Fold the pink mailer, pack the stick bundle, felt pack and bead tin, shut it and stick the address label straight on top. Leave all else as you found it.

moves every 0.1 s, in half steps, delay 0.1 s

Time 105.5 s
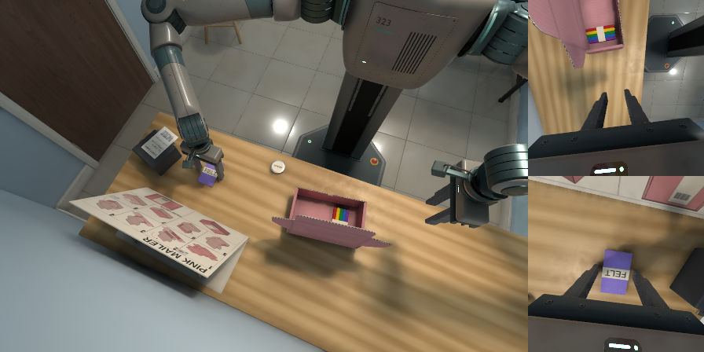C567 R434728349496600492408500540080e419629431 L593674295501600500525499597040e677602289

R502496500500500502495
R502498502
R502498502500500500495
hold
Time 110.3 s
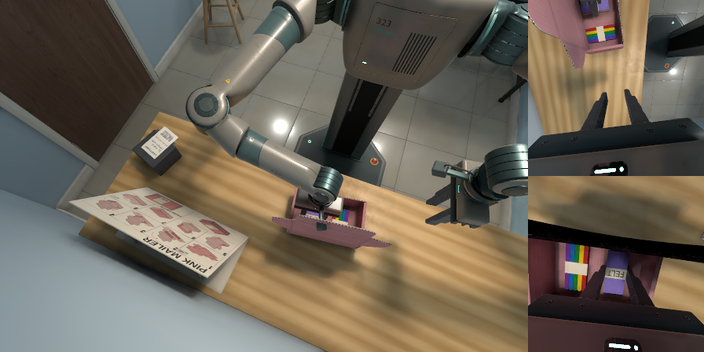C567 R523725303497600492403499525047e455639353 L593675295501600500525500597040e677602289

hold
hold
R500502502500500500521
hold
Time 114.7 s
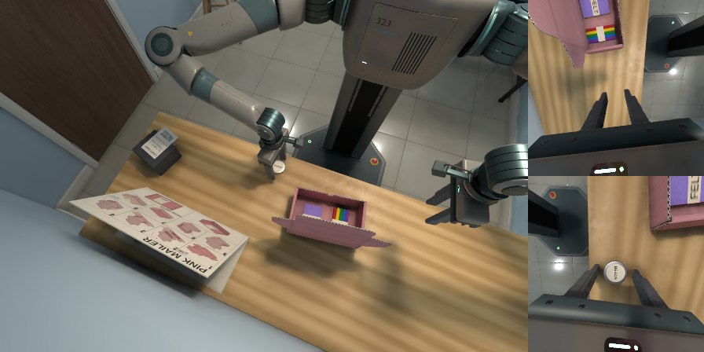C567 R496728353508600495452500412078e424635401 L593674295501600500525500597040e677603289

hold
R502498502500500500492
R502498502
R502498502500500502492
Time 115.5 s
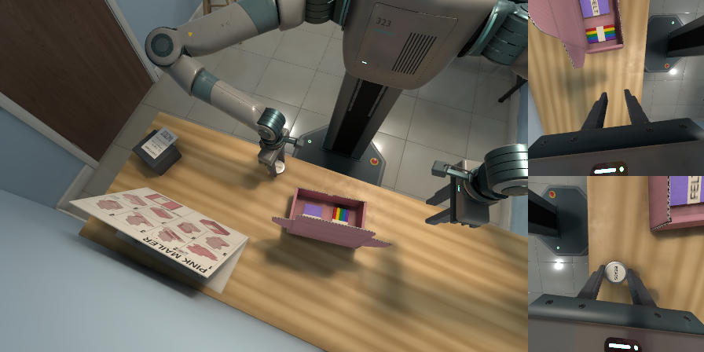C567 R496728353508600495452500412052e424635401 L593675295501600500525499597040e677603289

hold
R500490502500500500492
R500476502
R498454504
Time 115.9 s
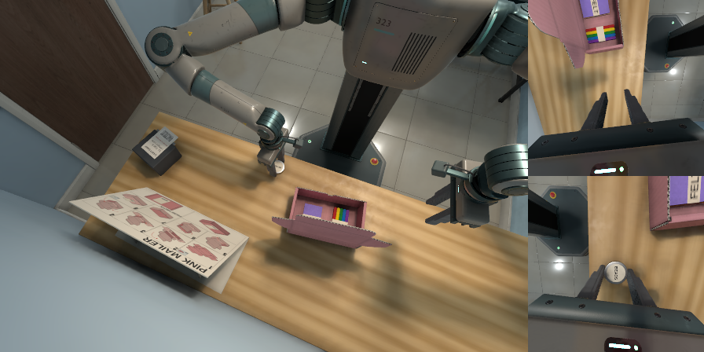C567 R496728353508600495452500412052e424635401 L593674295501600500525500597040e677603289

R496428506
R496426506
R498448504
hold
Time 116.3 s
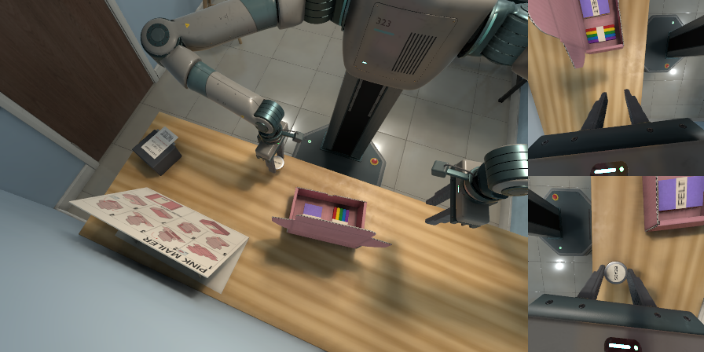C567 R495718353508600495452500412051e422630403 L593674295501600500525499597040e677603289

hold
hold
hold
R502454498500504500500e500470496
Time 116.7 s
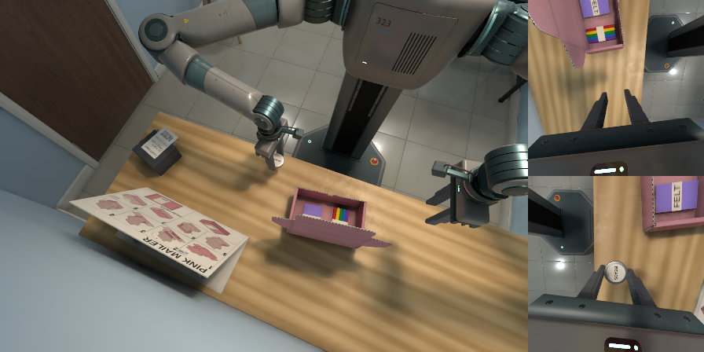C567 R495716353508600496452500412051e422628404 L593675295501600500525499597040e677603289

R504414490500512500500
R523406459500542500500
R546432427502572500500
R565464400502594500500
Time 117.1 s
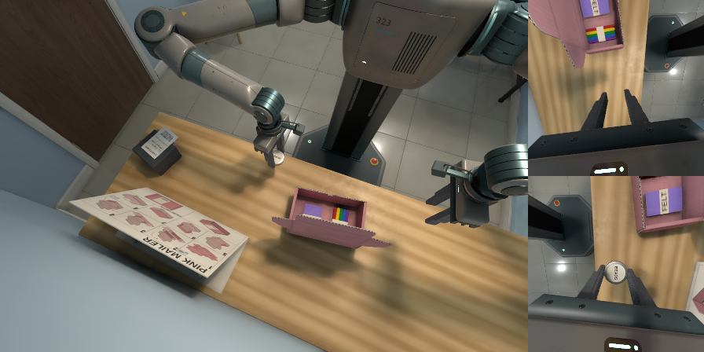C567 R496705351508600494445500417051e422622402 L593674295501600500525500597040e677602289

R575484386500604500500e562496354
R577494384500606500500
R577496384498606500500
R577496386498606500500
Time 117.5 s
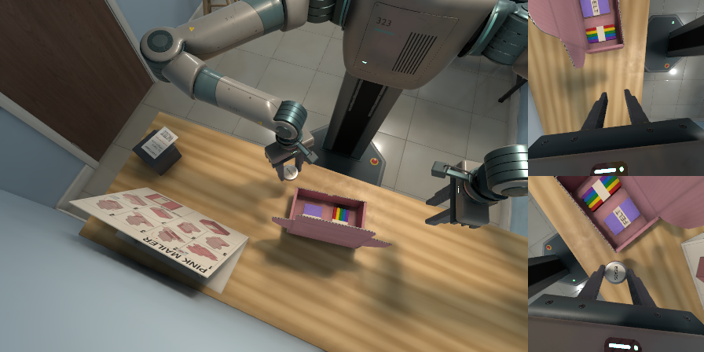C567 R507701333503600493409500460052e432621379 L593675295501600500525499597040e677602289

R577498386498602500500
R571512392498576500500e591516395
R563528400498546500500e578524416
R540552431e553532447
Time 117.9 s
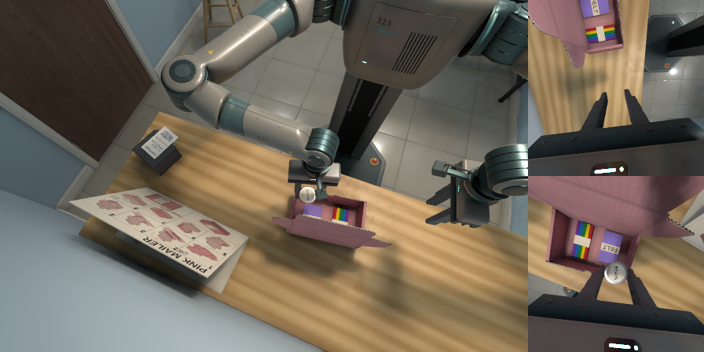C567 R520701314498600492401500516052e447623359 L593674295501600500525500597040e677602289

R519572463
R496584486
R486586496
R484572500
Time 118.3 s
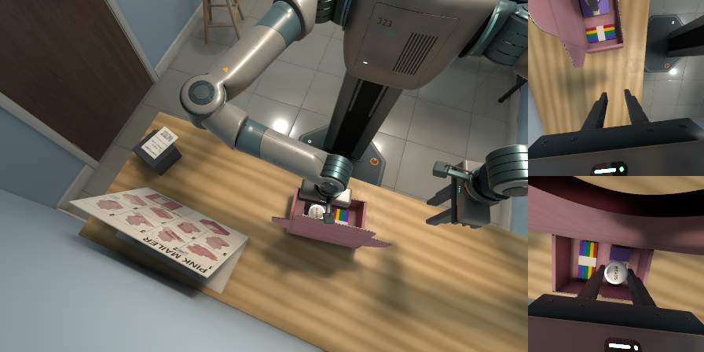C567 R525712304497600492403499524051e454629351 L593675295501600500525500597040e677602289

R490554500
R496534502
R500520502
R500508502
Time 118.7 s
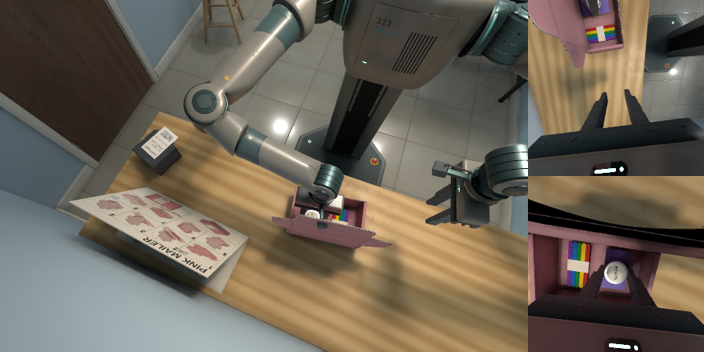C567 R523723304498600492403500524051e454636353 L593675295501600500525500597040e677602289

hold
hold
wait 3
R498498504
hold
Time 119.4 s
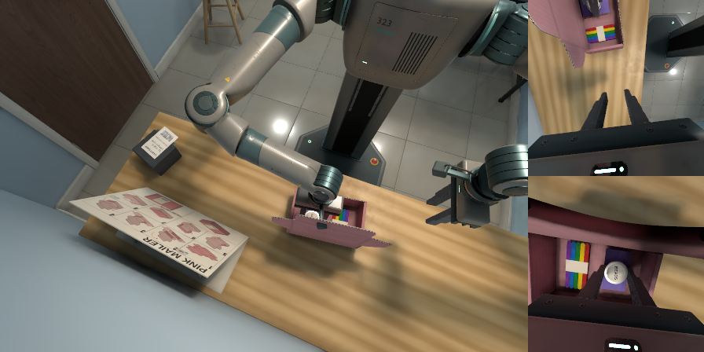C567 R523724304498600491403500524051e454637353 L593675295501600500525499597040e677602289

hold
hold
hold
R500498502500500500510
hold
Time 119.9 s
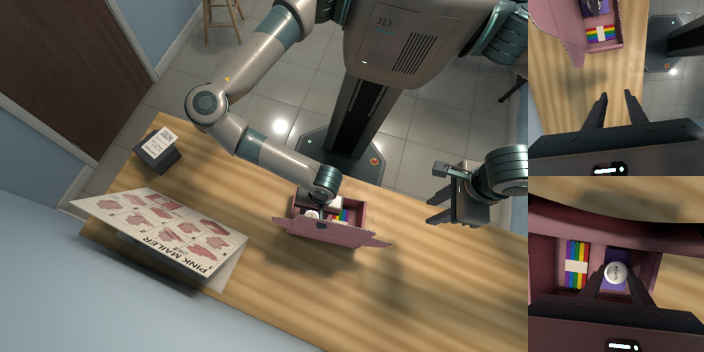C567 R523724304498600491403500524051e454637353 L593675295501600500525499597040e677602289

hold
hold
R502480504
R502448504
R506418508e496450496
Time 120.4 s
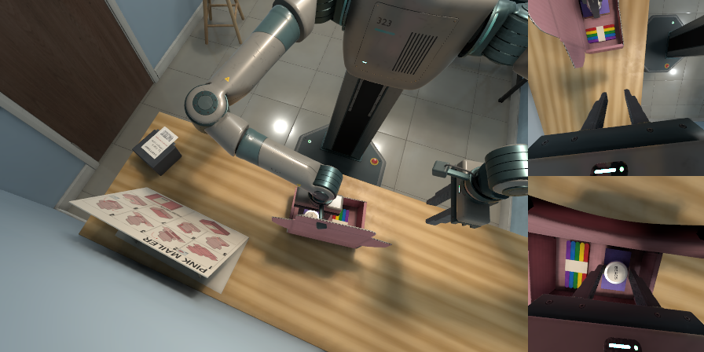C567 R523724304498600492403500524061e454637353 L593675295501600500525499597040e677602289

R512404512e494438496
R514396514
R512388514
R506378512502484500500
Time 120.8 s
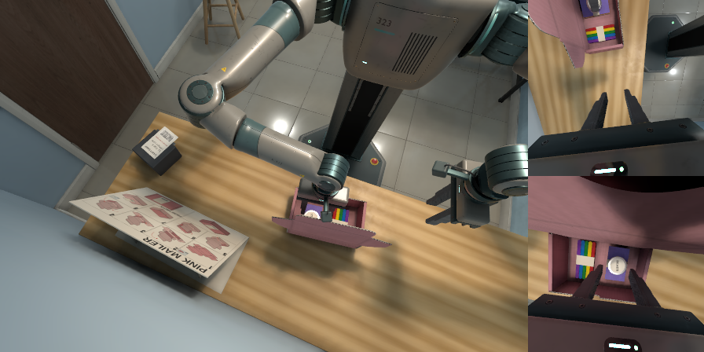C567 R525709305498600491403500524061e453627352 L593675295501600500525499597040e677603289

R504374512502454500500
R495376518504426502500
R483380526506408504500e483424524
R461400539506402504500
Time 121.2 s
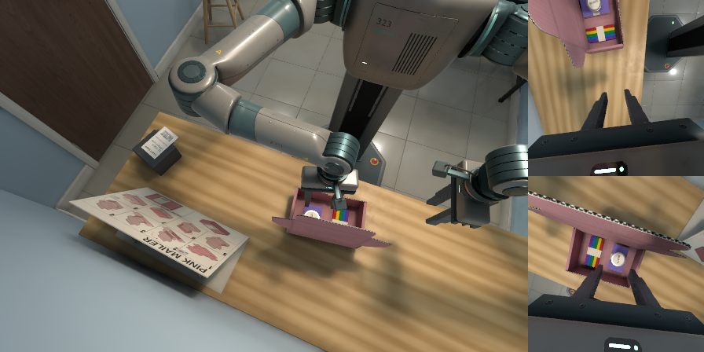C567 R525686308499600492400499497062e451612355 L593675295501600500525499597040e677603289

R436428554506400504500
R414460568508400504500
R402482575508400504500
R398494575506400504492
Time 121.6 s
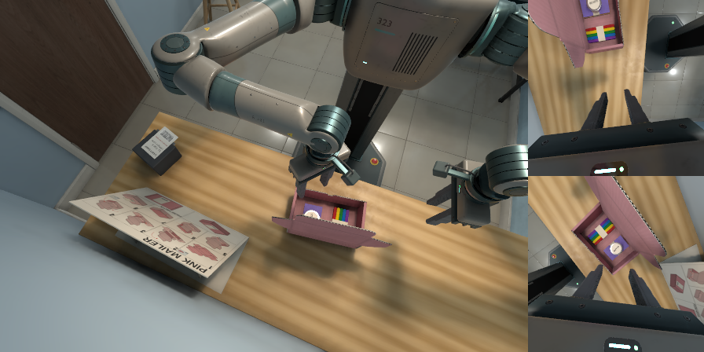C567 R514675316501600495418498442062e441608367 L593675295501600500525499597040e677603289

R398498577506402504500
R398500577506420504492e439512602
R400498577504450502492e443508610
R416498564502478502492
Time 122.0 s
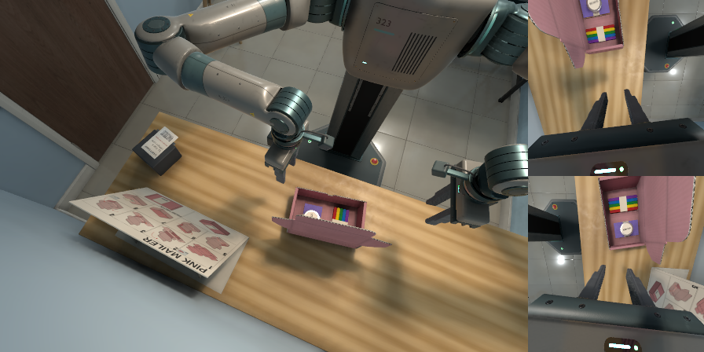C567 R497674328500600499458499409045e429610385 L593674295501600500525499597040e677602289

R449498541502494500494
hold
hold
R502500500
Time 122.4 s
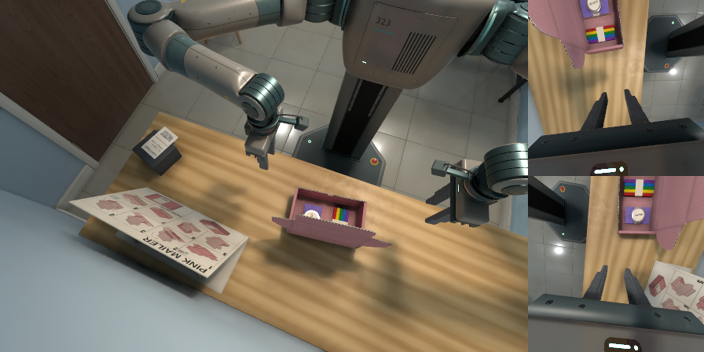C567 R488674335501600499463500407040e426611393 L593674295501600500525500597040e677603289

hold
hold
hold
hold
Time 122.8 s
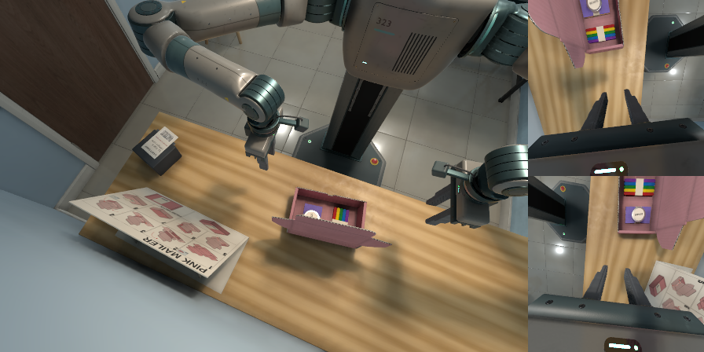C567 R488675335500600500463500407040e426611393 L593675295501600500525499597040e677602289

R502498502
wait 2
B497498501
B489493505
B476486511
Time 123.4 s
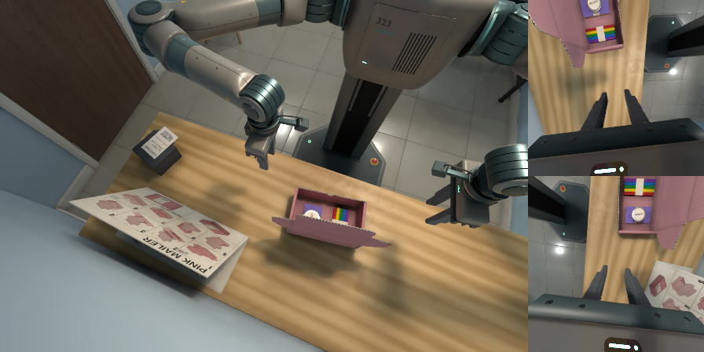C567 R488675335500600500463500407040e426611393 L593675295501600500525499597040e677602290

B464479517
B455473520
B450469523
B448467524
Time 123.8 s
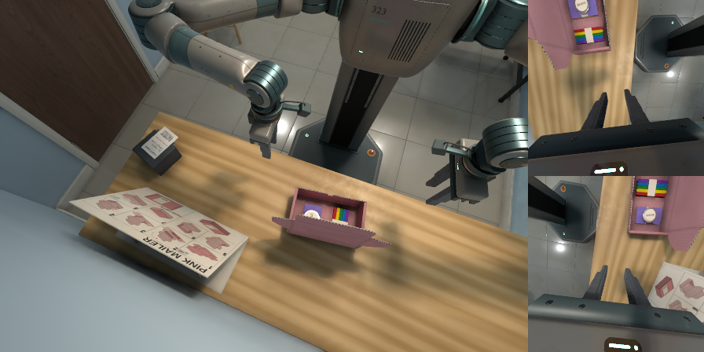C567 R490674347500600500467500405040e425611402 L597674311501600501521499598040e681602310

B450468524
B454472521
B462477518
B472484513
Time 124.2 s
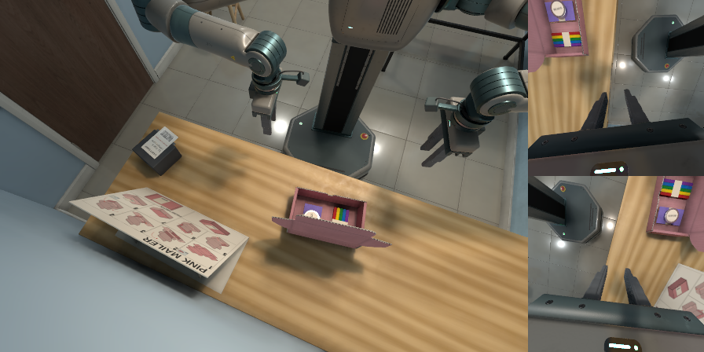C567 R490675367501600500474500403040e422611417 L599674340501600500514500599040e683603346

B485491507
hold
hold
hold
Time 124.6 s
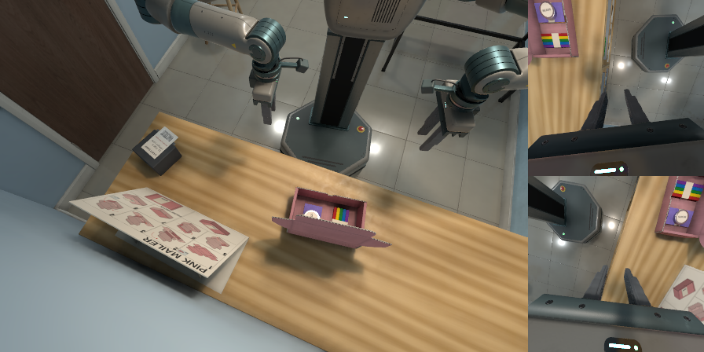C567 R490674372500600500476500403040e421611419 L600674347501600500512500599040e684603352

hold
hold
hold
hold
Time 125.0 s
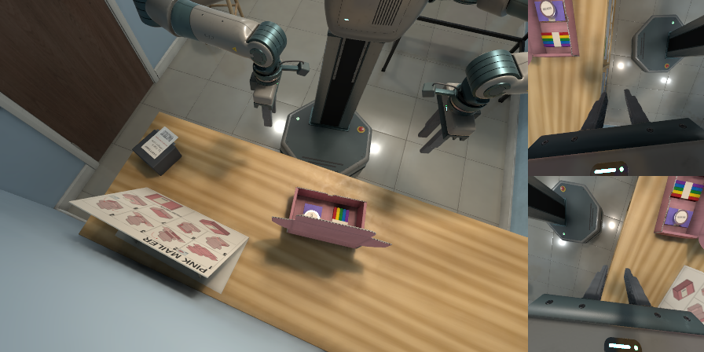C567 R491675371500600500476500403040e421611419 L600674346501600500512500599040e684602352

hold
hold
hold
hold
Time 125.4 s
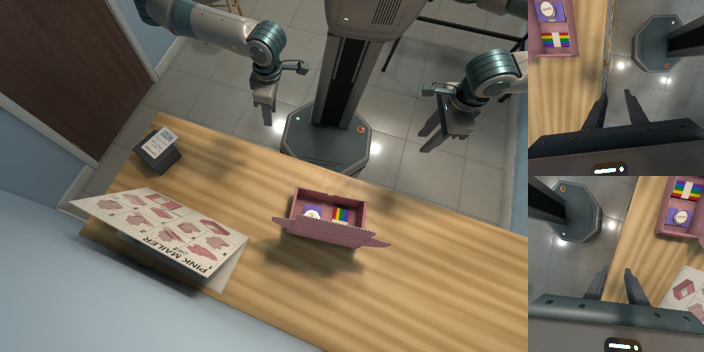C567 R491675371500600500476500403040e421611420 L600675346501600500512499599040e684603352

R503484468 L483484472
R506472430 L466472437
R509472390 L449472405500502500500
R510484372 L441484388500506500500
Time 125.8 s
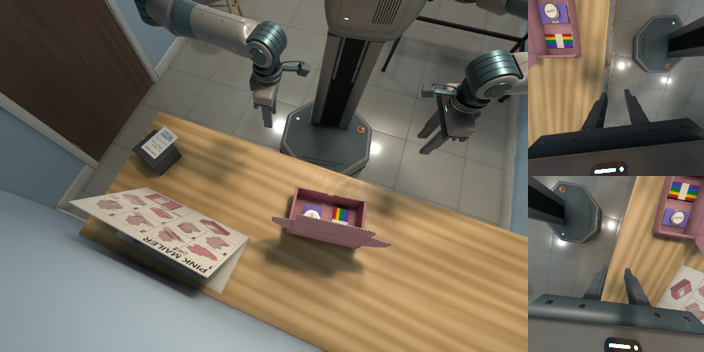C567 R491672365501600500476500403040e425610414 L596672340501600500512499599040e679601349

R510494366e560496418 L437494382500508500500e417502464
R510498366500500500500e564496418 L435498382500508500500e409504463
R510498366 L435498382500508500500e405504465
R510496366 L435498382498508502500e401508467
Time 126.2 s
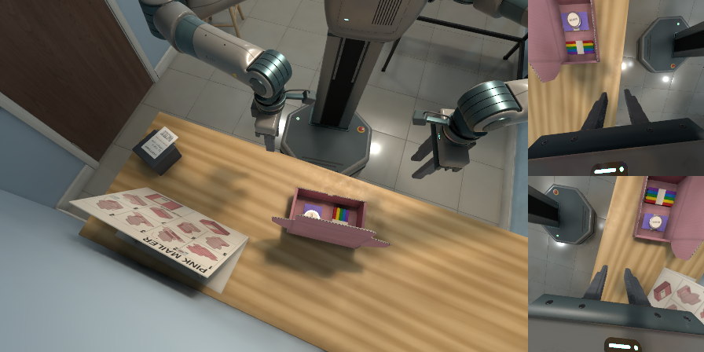C567 R493671345501600502476502403040e432609404 L587671322501600502516498599040e668602345

R510498366498500502500 L435498380498510502500e397510471
R510500364 L435498380498510502500e387512473
R510500364 L433498380498510500500
R510502366498502500500 L435502382498508500500
